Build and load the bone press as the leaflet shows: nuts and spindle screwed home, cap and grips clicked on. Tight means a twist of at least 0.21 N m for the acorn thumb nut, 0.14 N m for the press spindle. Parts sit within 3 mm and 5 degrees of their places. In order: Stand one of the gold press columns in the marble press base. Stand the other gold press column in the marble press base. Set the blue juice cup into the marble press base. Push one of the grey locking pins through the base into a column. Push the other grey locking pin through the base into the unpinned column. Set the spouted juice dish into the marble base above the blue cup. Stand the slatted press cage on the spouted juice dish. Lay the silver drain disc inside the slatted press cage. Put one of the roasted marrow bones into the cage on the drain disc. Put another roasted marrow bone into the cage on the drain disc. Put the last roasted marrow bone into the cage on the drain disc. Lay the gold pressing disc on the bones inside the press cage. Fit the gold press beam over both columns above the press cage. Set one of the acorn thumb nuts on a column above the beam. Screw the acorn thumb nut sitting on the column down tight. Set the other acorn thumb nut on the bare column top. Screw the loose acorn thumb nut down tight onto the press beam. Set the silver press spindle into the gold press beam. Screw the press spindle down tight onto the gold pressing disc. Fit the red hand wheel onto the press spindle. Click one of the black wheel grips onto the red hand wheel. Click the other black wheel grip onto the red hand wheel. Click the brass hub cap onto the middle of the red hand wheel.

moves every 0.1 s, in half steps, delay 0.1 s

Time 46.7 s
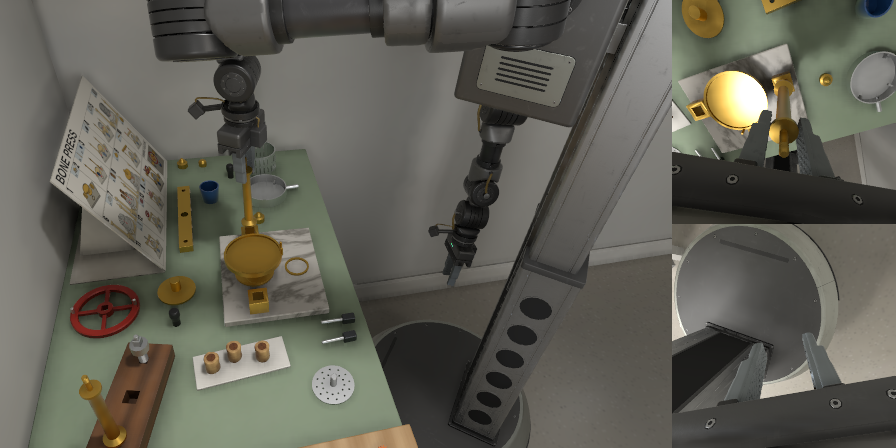C542 R597766492487597480495519598040e608636515 L463654454500600501532499595027e461556400

L500506500
L500508500
L500508500
L500508500
L500508500
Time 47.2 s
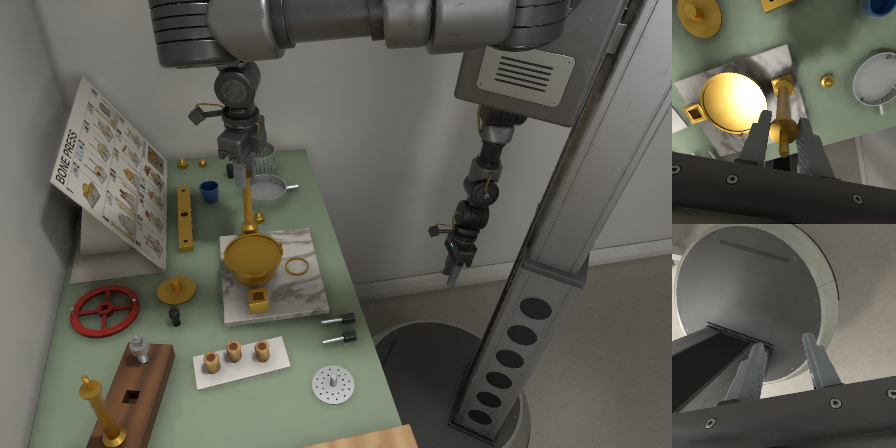C542 R597766492487597480495519598040e608636515 L462657454500600501531499595027e461558400

L502508501
L502508501
L500508500
L500508500
L500506500
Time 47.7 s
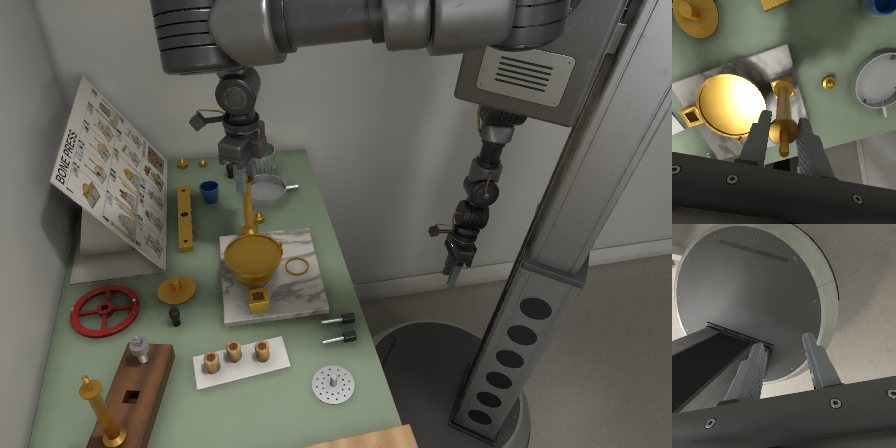C542 R597766492487597480495519598040e608636515 L462660454500600501531499595027e461560401

L502504501
R500500500 L500498500
hold
hold
hold
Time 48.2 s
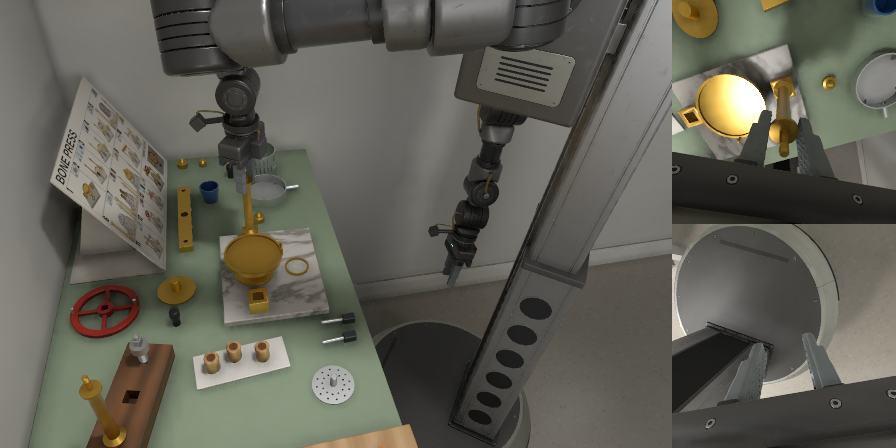C542 R597766492487597480495519598040e608636515 L462660454500600501532499595027e461560401

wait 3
L500500500
L503504499501498498500
L503506499
hold
hold
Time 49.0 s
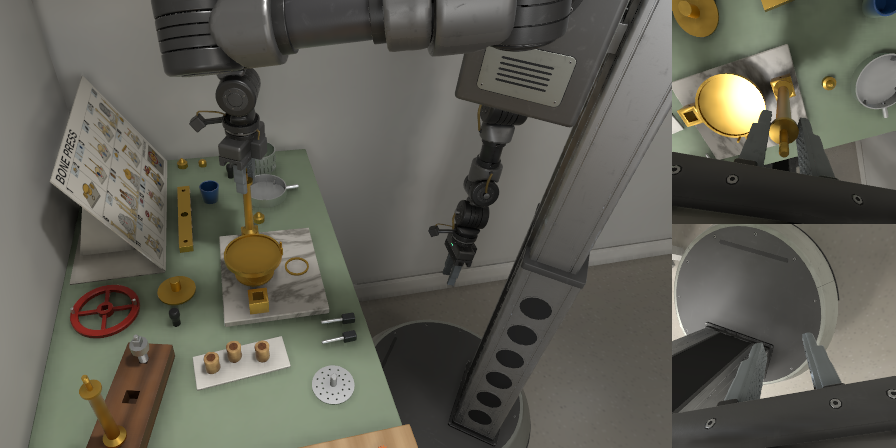C542 R597766492487597480495519598040e608636515 L462660454500600501531499595027e461560401

L503504499
L503500499
L503494499
L502490501
L502486501
L502484501
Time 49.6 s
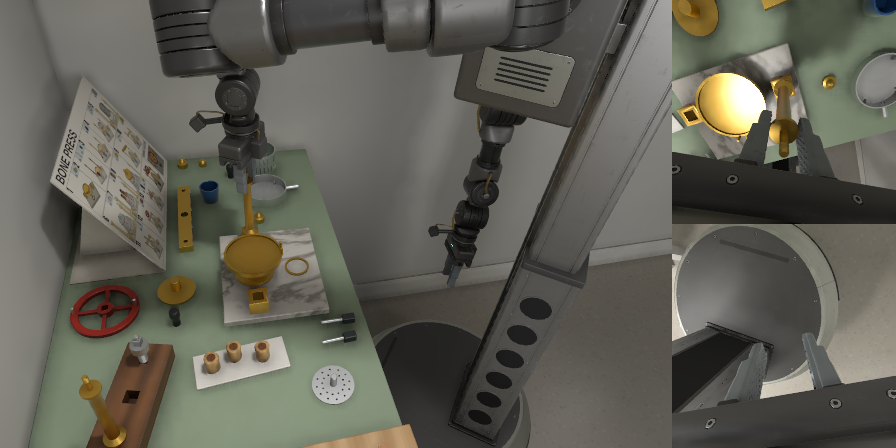C542 R597766492487597480495519598040e608636515 L463659454500600501531499595027e461560400

L502484501
L500484500
L501484498
L501484498
L502484501
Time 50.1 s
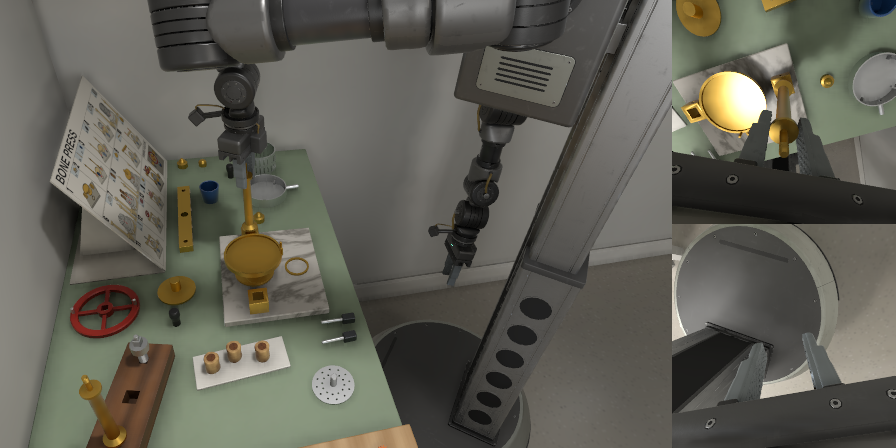C542 R597766492487597480495519598040e608636515 L463656454500600501531499595027e461558400

L502484501
L502484501
hold
L502498501
L503504499
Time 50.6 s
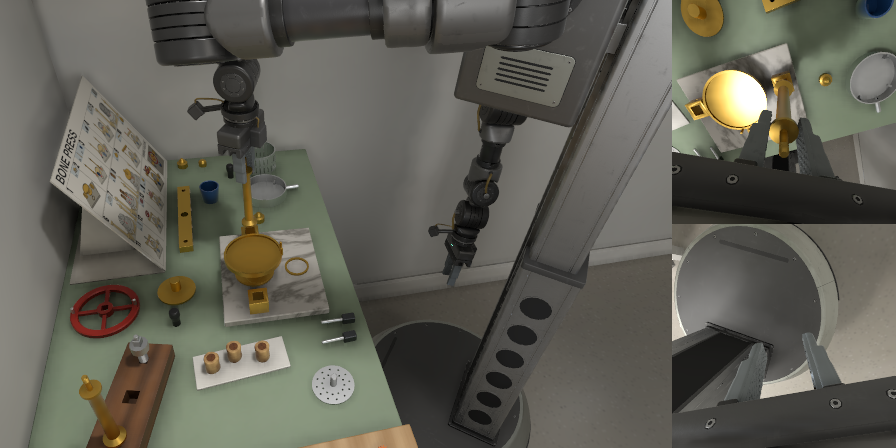C542 R597766492487597480495519598040e608636515 L463653454500600501531499595027e461556400

L503508499
L500508500
L500508500
L500508500
L502508501
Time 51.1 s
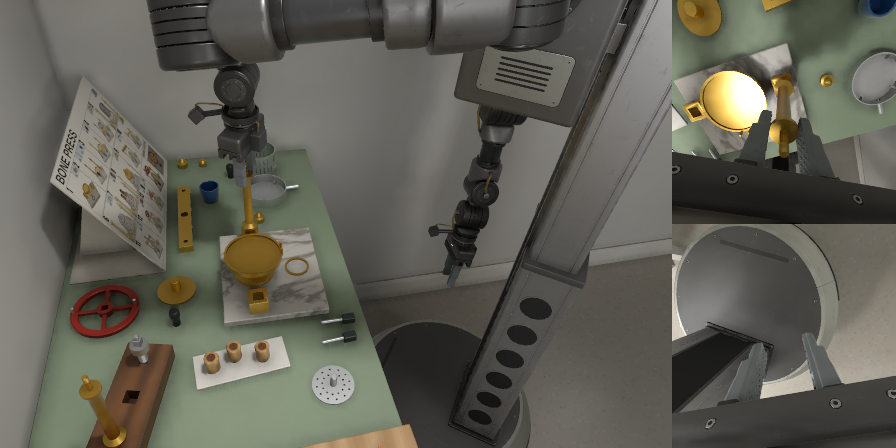C542 R597766492487597480495519598040e608636515 L463656454500600501531499595027e461559400

L502508501
L502508501
L500508500
L500508500
L502508501
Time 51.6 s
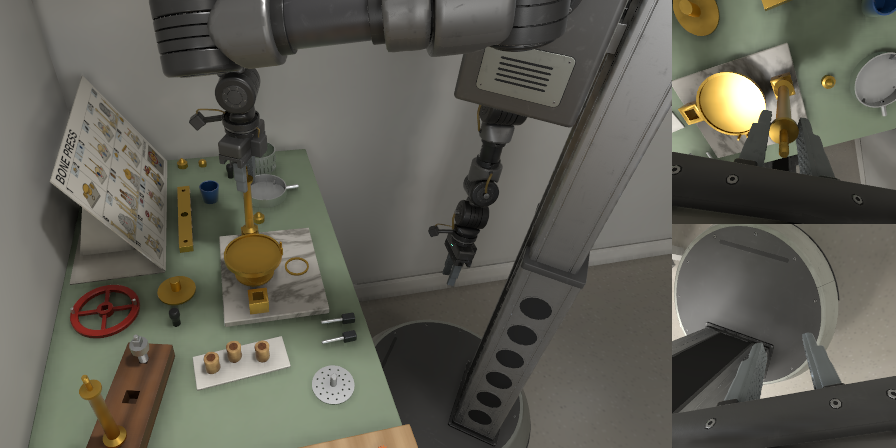C542 R597766492487597480495519598040e608636515 L463659454500600501531499595027e461561400

L502506501
L503510499
L500496500
hold
hold
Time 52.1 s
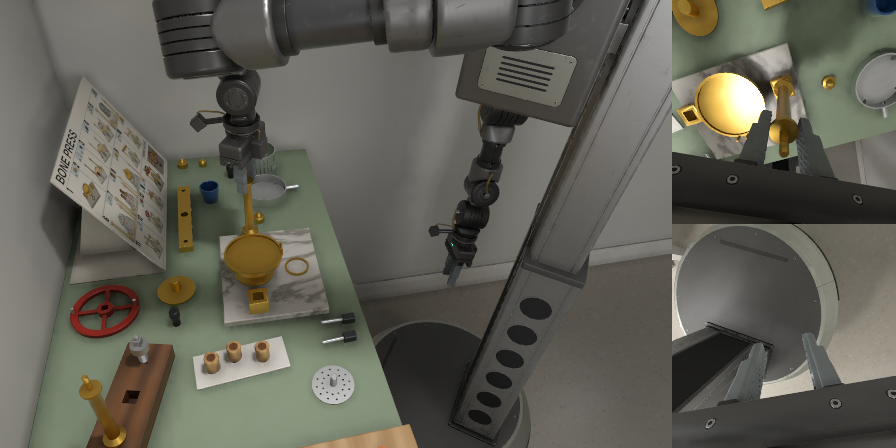C542 R597766492487597480495519598040e608636515 L463660454500600501531499595027e462561400

hold
hold
hold
L503498499
L501502498502502501500
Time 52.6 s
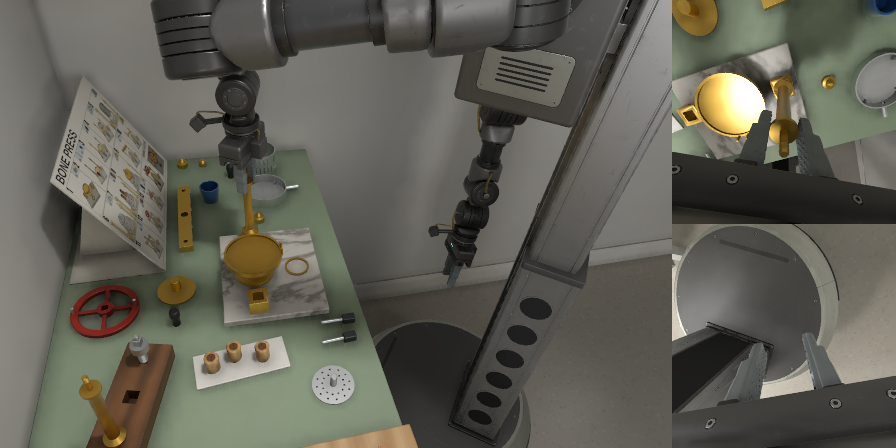C542 R597766492487597480495519598040e608636515 L463660454500600501531499595027e462561400

L501504498501502503500
hold
hold
hold
L501502498
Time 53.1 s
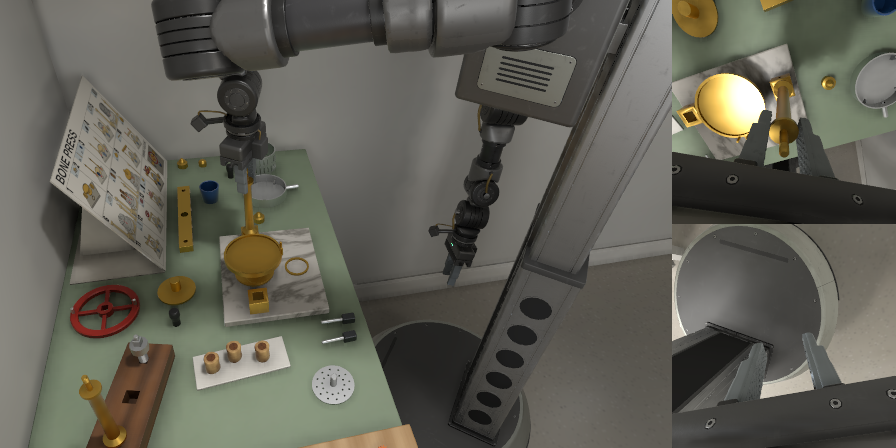C542 R597766492487597480495519598040e608636515 L463660454499600501531499595027e462561400

L501498498
L501492498
L501488498
L500484500
L500484500
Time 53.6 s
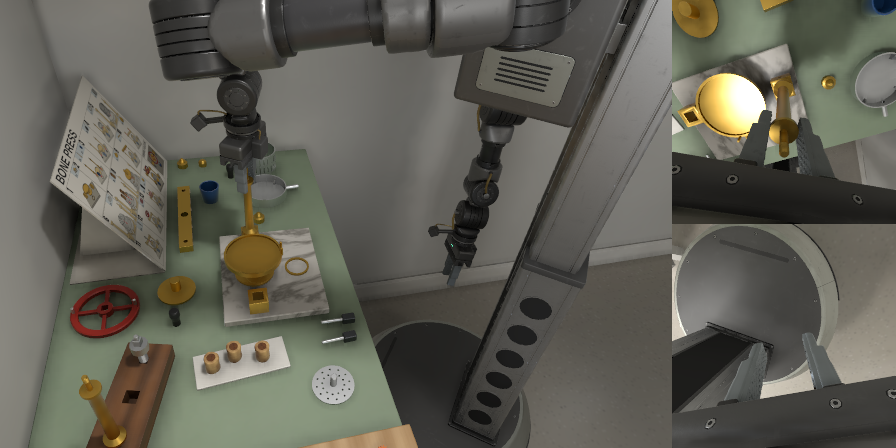C542 R597766492487597480495519598040e608636515 L463659454499600501532499595027e461560400

L500484500
L500484500
L500484500
L503484499
L503486499
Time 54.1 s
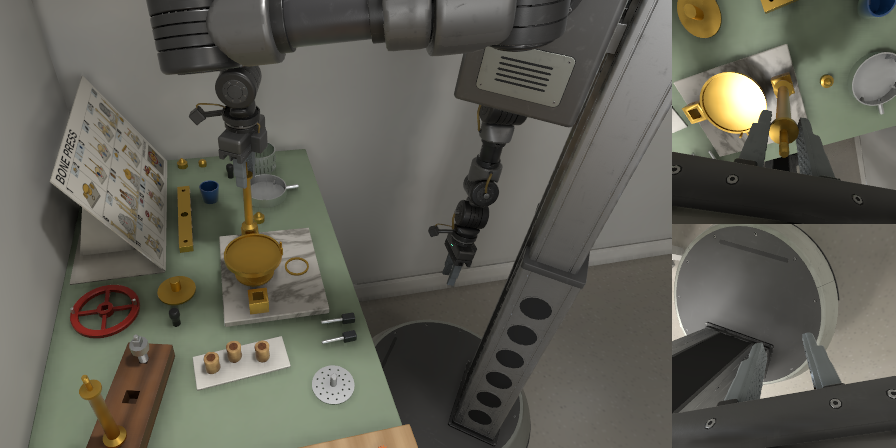C542 R597766492487597480495519598040e608636515 L463655454499600501531499595027e461558399

L500486500
L500486500
hold
L500498500
L500504500
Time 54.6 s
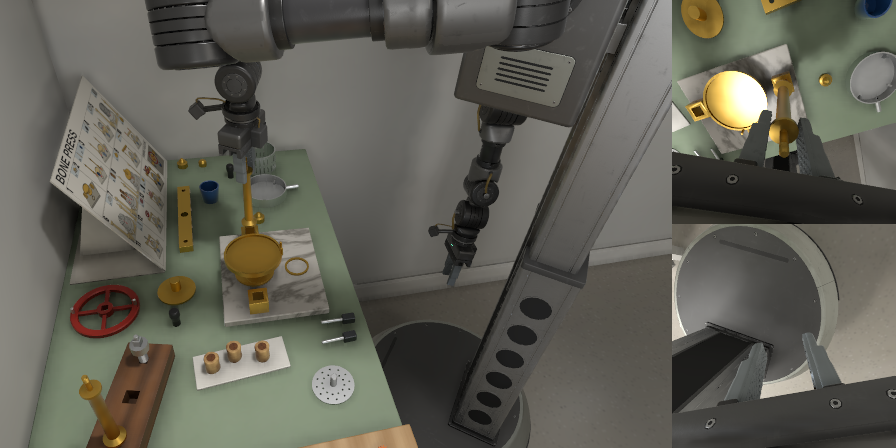C542 R597766492487597480495519598040e608636515 L463653454499600501531499595027e461557399

L500508500500498500500
L501508498
L503508499500500500500
L503508499
L502508501
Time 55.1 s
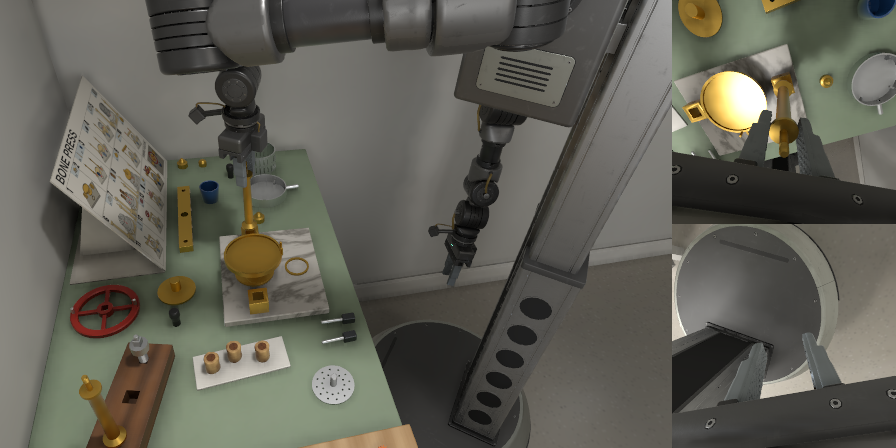C542 R597766492487597480495519598040e608636515 L463656454499600502531499595027e461559399

L500508500
L500508500
L500508500
L500508500
L501508498
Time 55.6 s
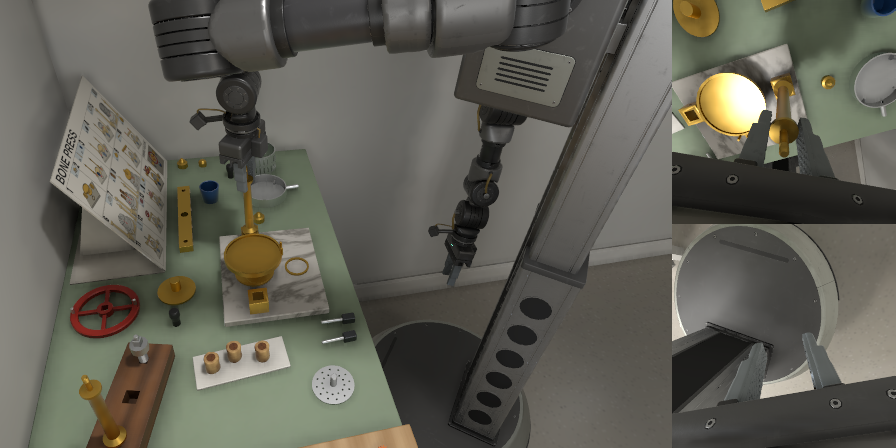C542 R597766492487597480495519598040e608636515 L463659454499600501531499595027e461561399

L503508499
L503510499
L500496500
L501496498
hold
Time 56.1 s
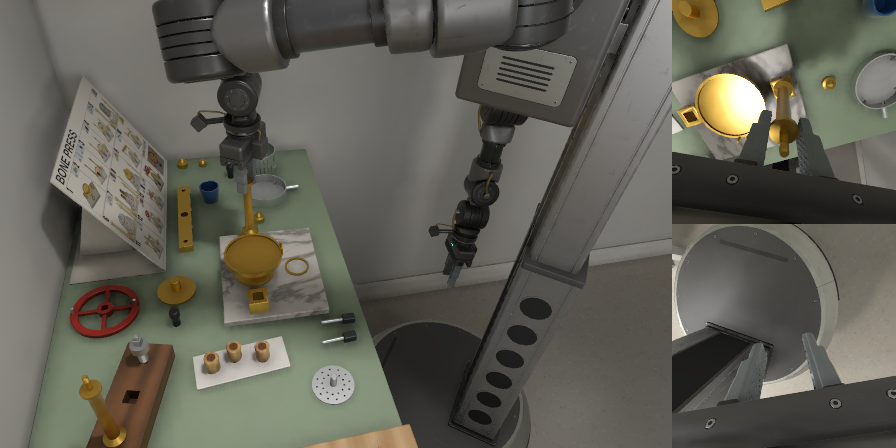C542 R598766492487597480495519598040e608636515 L463660454499600501531499595027e462562400

hold
hold
hold
L500500500500500500515
L500500500
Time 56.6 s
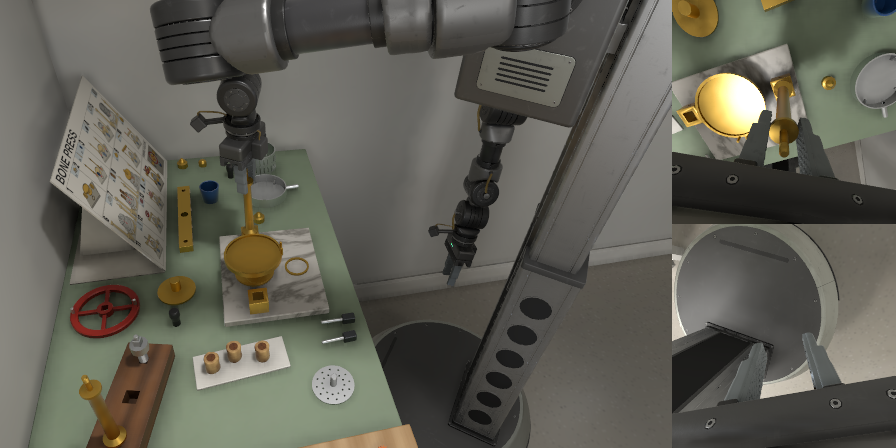C542 R597766492487597480495519598040e608636515 L463660454499600502531499595027e462562399

hold
hold
hold
hold
L500478500
L500456500
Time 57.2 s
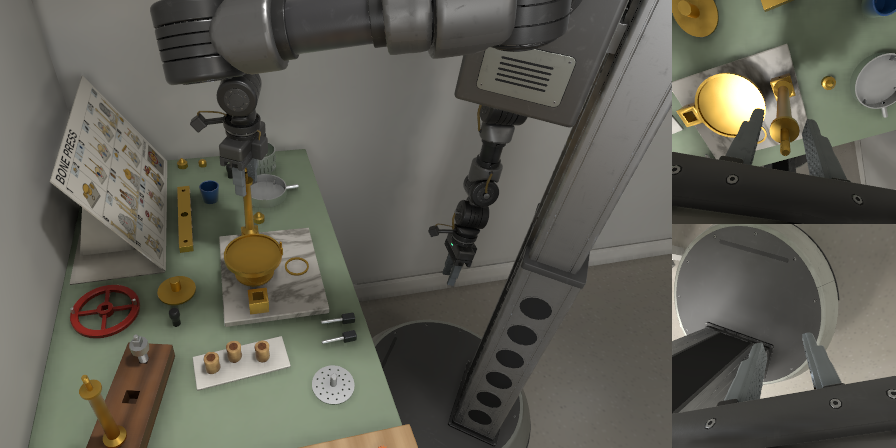C542 R597766492487597480495519598040e608636515 L463659454499600501531499595042e461561399

L500440500
L498434496
L480436476498502499500
L462442452496502500508e495450456
L451452431497504501500e497454437
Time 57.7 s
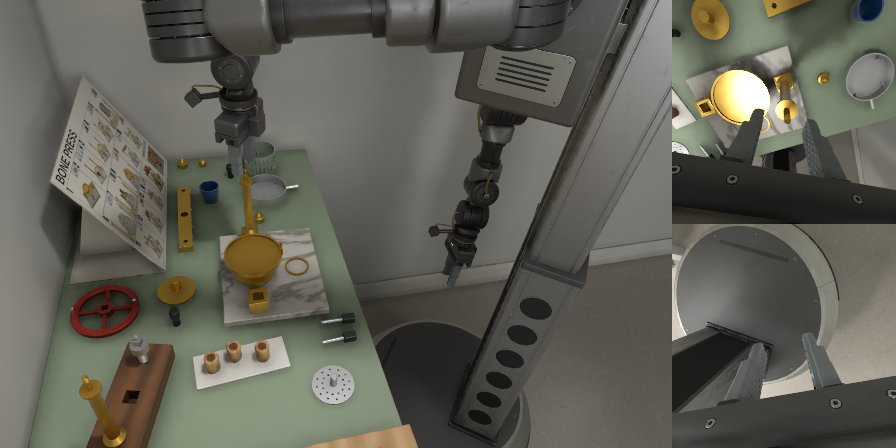C542 R597766492487597480495519598040e608636515 L460643450499600501532499595042e460550393

L444460417498506499500e502462426
L443468410498506499500e508472420
L446474409500506500500e511476422
Re500500504 L452480408500506500500
L452482404500506500500
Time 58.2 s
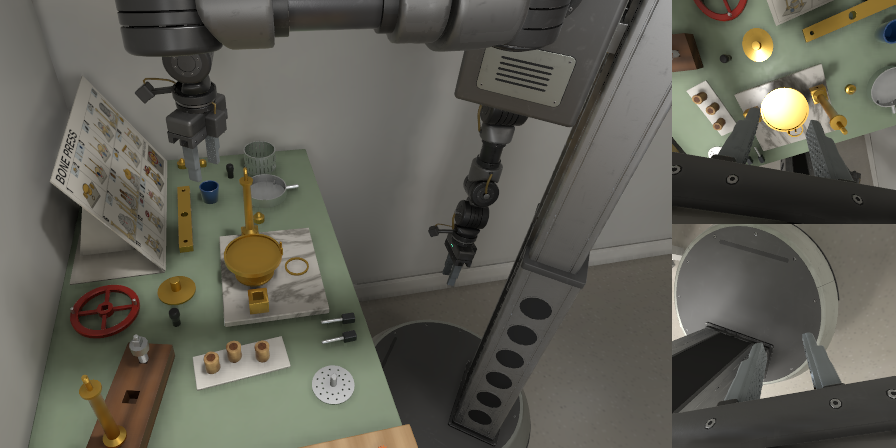C542 R597766492487597480495519598040e608636515 L446634428499600500536500593050e462542372

L456488401498506499500e519478432
L458490402500506500500e521472440
L462494400500506500500e522482438
L465498398500506500500e525494442
L469504395e526498448
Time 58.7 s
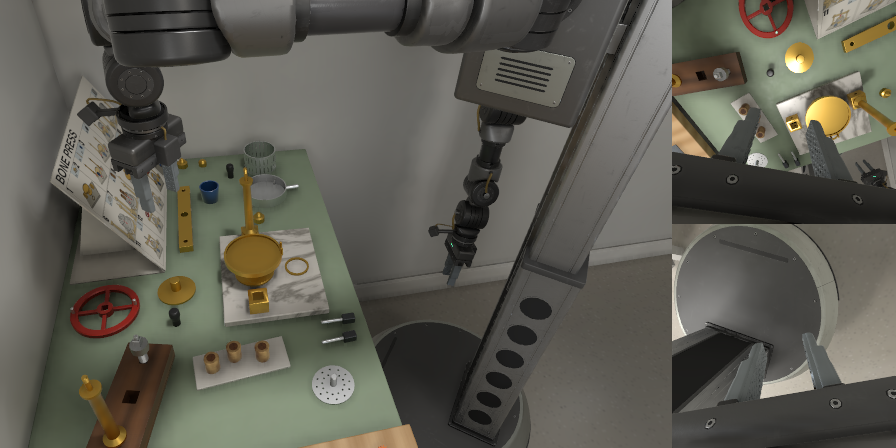C542 R597766492487597480495519598040e608636515 L434631401500600501542499591050e468538354

L470506394499504502500
L475510394497506501500
L476512395498508499500
L481518396500506500500
L485522396499506502500
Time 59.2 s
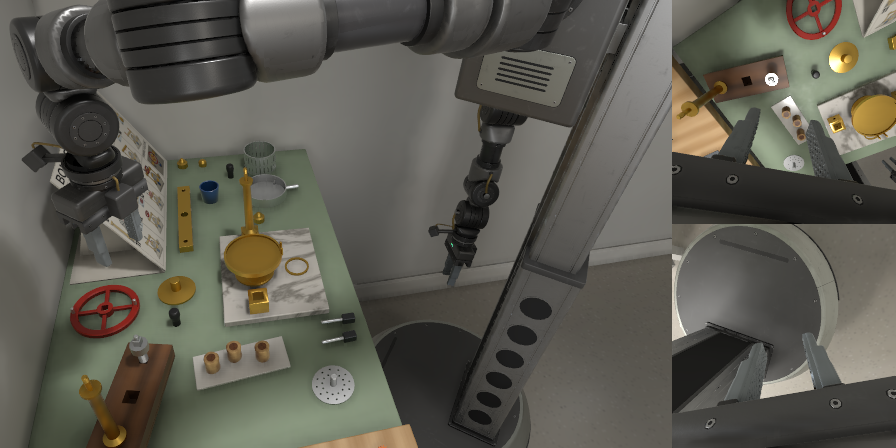C542 R597766492487597480495519598040e608636515 L427634373500600500547499588050e475539342

L491526395499506502500
L492528396500506500500
L495532402500504500500
L500534410497504501500
L502530430
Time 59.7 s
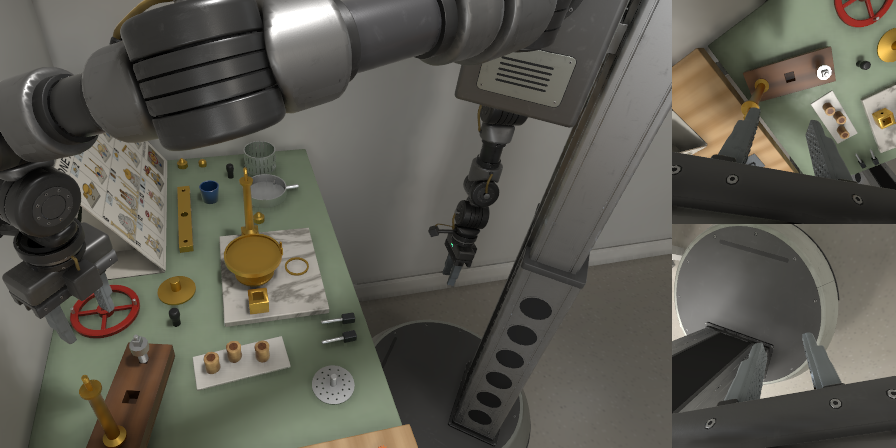C542 R597766492487597480495519598040e608636515 L425642346500600501551499586050e479544336

L503522454499502502500
L502512478
hold
L502500501
hold
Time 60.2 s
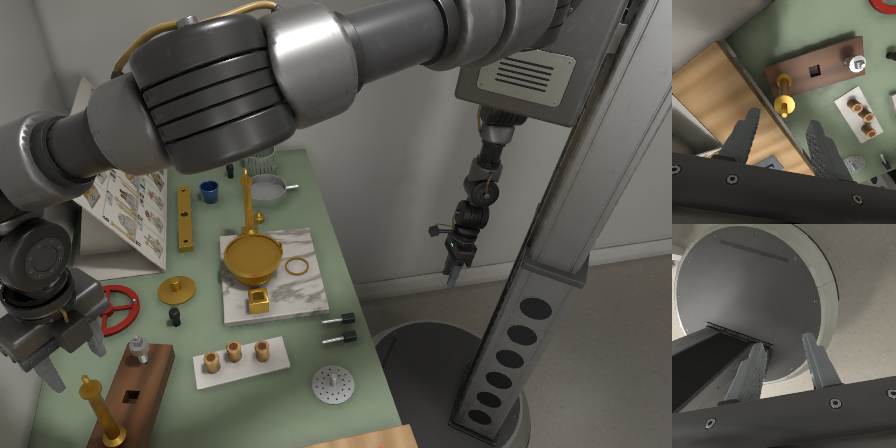C542 R597766492487597480495519598040e608636515 L426646337500600500552500585050e480546335

L500502500
L500518500
L501534503
L501540503
L500540500
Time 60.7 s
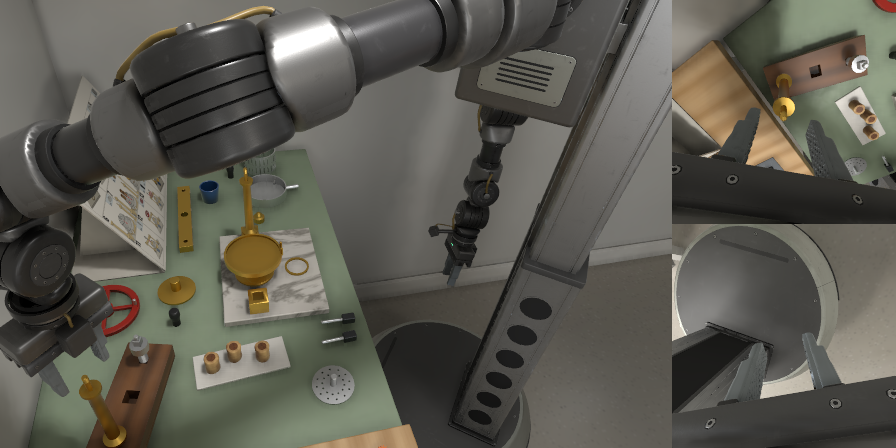C542 R597766492487597480495519598040e608636515 L426651337500600500552500585050e479549337

L500540500
L500538500500498500500
L500534500
L499530502
L500516500
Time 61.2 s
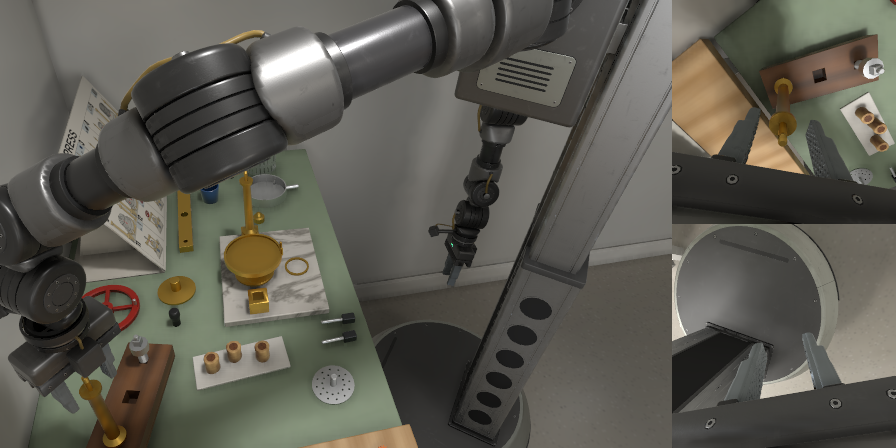C542 R597766492487597480495519598040e608636515 L426660337500600500552500586050e477555340

hold
hold
L502500501500500500460
L500500500500500500460
L500500500500500500460
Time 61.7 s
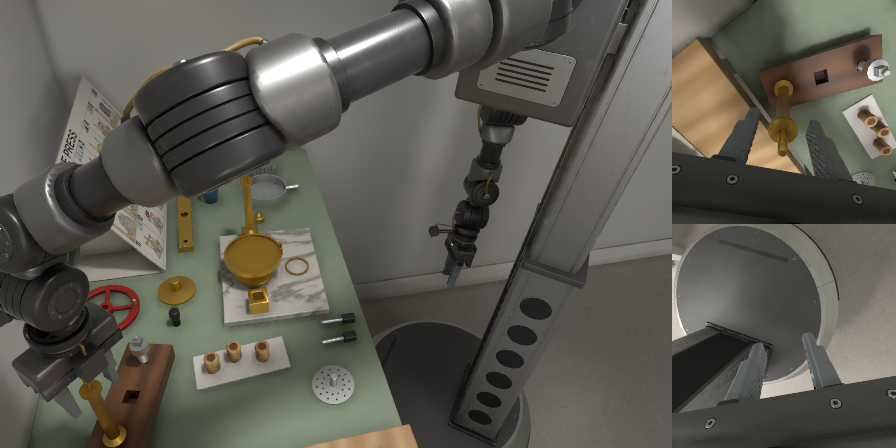C542 R597766492487597480495519598040e608636515 L426662337500600500552500586050e477556341

hold
L500500500500500500464
hold
hold
hold
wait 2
